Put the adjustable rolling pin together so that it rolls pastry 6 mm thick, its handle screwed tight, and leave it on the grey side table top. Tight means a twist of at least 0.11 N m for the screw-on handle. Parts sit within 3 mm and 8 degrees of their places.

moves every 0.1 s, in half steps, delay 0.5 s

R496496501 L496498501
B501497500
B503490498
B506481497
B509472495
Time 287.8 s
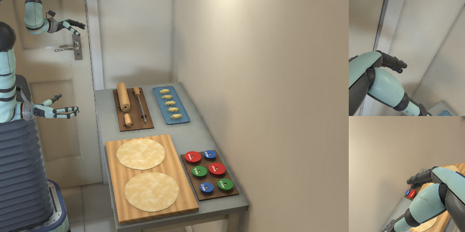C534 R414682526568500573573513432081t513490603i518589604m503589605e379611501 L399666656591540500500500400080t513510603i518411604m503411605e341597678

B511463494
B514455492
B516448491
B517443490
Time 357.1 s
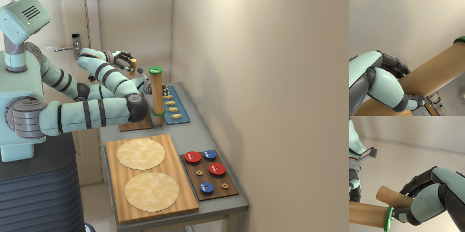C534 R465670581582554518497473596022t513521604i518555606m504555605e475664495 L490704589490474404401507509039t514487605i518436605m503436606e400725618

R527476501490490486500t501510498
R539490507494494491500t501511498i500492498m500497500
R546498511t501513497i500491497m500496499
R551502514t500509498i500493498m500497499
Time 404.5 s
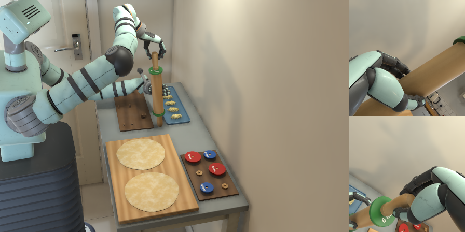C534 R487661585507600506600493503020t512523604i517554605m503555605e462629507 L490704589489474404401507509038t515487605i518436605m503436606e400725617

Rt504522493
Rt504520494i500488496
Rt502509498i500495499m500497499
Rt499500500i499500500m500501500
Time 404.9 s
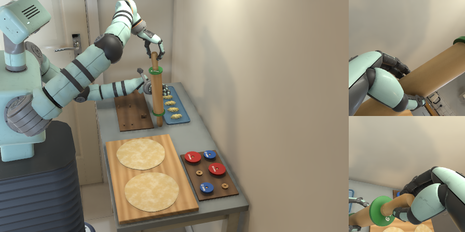C534 R487661585507600506594496465020t512523604i517554605m503555605e453624516 L490704589489474404401507509038t515487605i518436605m503436606e400725617

Rt499499500i499501500
Rt499498500i500501500m500502500
Rt500498500i500502500m500502500
Rt500497500i500504500m500504500
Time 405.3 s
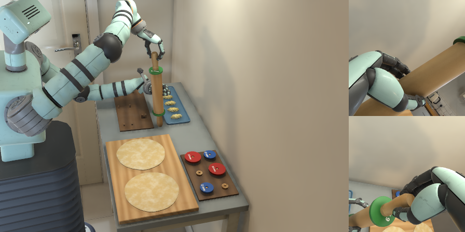C534 R487661585507600506593495464020t512523604i518554605m503555605e453624516 L490704589489474404401507509038t515487605i518436605m503436606e400725617

Rt501493500i500508500m500507500
Rt501494500i500506500
Rt501496500
hold
hold
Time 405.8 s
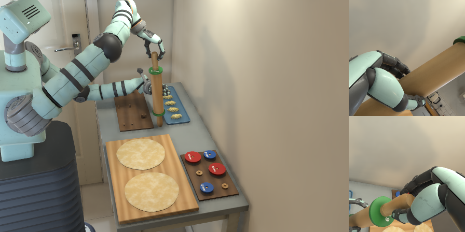C534 R487661585508600506593495464026t512520605i517558606m503558605e453624516 L490704589490474404401507509038t515487605i518436605m503436606e400725617

hold
R497498497500480500500
R497498497498450499500
R499498496495424495500e559538440
R499498496495408495500
R499498496493402496500
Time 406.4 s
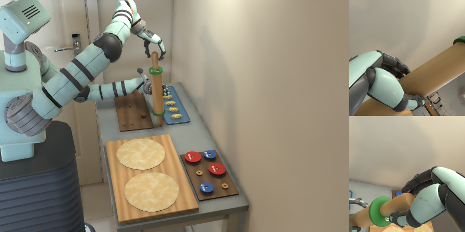C534 R487661585508600506593495464038t513514605i517564606m503565605e453624516 L490704589490474404401507509038t515487605i518436605m503436606e400725617

R499498496493402496500
R497498497495402495500
R497498497495400495500
R498500499493400496500
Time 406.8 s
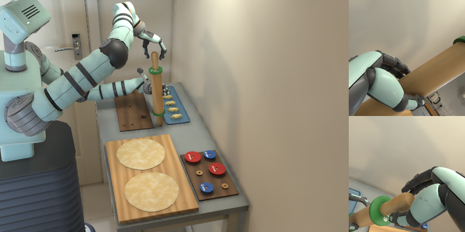C534 R487661585507600506600493497038t513514605i517564606m503565605e461628508 L490704589490474404401507509038t514487605i518436605m503436606e400725617

R500500498493400496500
R500500498493400496500
R498498499493400496500
R498498499495400495500
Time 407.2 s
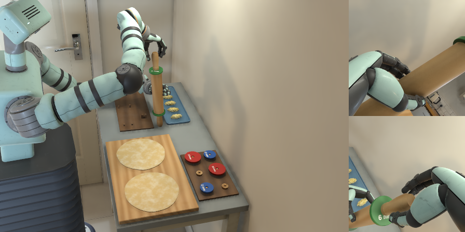C534 R486661584507600505575491566038t513514605i517564606m503565605e472642495 L490704589490474404401507509038t515487605i518436605m503436606e400725618

R497498497495400495500
R497498497494410493500
R498498499494422493500
R498498499495450495500
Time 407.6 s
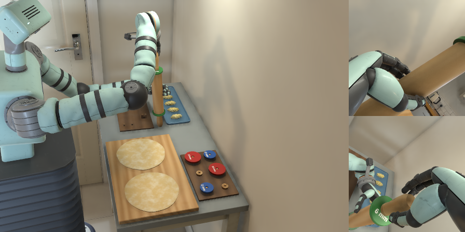C534 R486661584508600505508494599038t513514605i517564606m503565605e474653495 L490704588490474404401507509038t515487605i518436605m503436606e400725618

R496498499497480497500
R497498497498496499500
hold
hold
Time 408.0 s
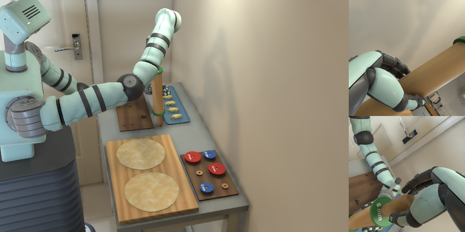C534 R486661584507600507439499579038t513514605i517564606m503565605e469651508 L490704589490474404401507509038t515487605i518436605m503436606e400725618

hold
hold
Rt500503500i500498500m500499500
Rt500507500i500494500m500495500
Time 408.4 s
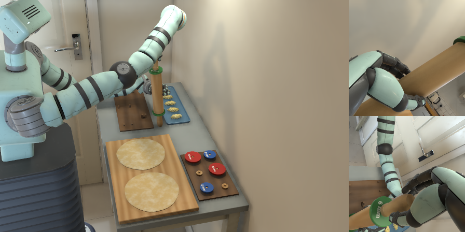C534 R486661584507600506422501563038t513514605i517564606m503565605e464647516 L490704589490474404401507509038t514487605i518436605m503436606e400725618

hold
Rt500506500i500494500m500495500
Rt500505500i500494500m500495500
Rt500505500i500494500m500495500
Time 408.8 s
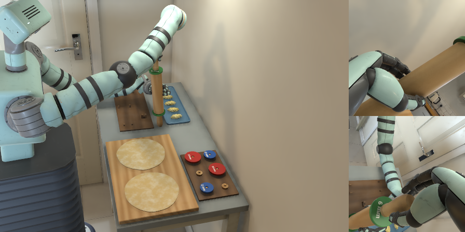C534 R486661584507600506423502563038t513514605i517564606m503565605e464646516 L490704589490474404401507509038t515487605i518436605m503436606e400725618

Rt500500499i500499500m500495500
Rt500500499m500497500
Rt501509498i500493498m501499499
R497498497502518501500t502518495i500488496m501497498
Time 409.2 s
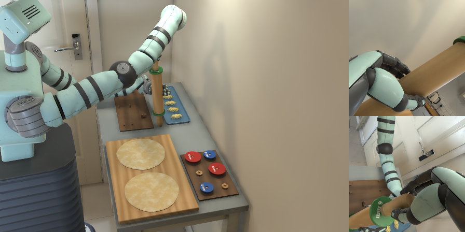C534 R486661584507600506423502563026t513521605i517557606m503559605e464646516 L490704589490474404401507509038t515487605i518436605m503436606e400725618

R497498497503544503500t502519495
R499498496505566503500t502519494i499488496m500495498
R499496496507580504500t503520494i499487496m500494498
R499496496508590506500t503522493i499486496m500493498e527524435
R498496499508596506500i499486495
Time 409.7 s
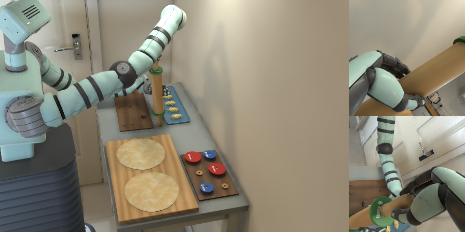C534 R486661584507600506423502563023t513520604i518555606m503556605e464646516 L490704589490474404401507509038t515487605i518436605m503436606e400725618

R498498500509598504500t504522493
R498498500509598504500
R498496500508598506500
R499496502508598508500
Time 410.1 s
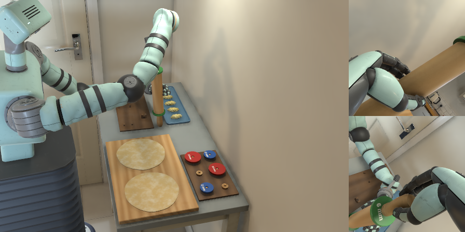C534 R486661584508600505459498591020t512523604i518554605m503556605e472653503 L490704589490474404401507509038t515487605i518436605m503436606e400725618

R500498502508598506500
R500498500507598504500
R500496500507594504500
R500496500507588504500
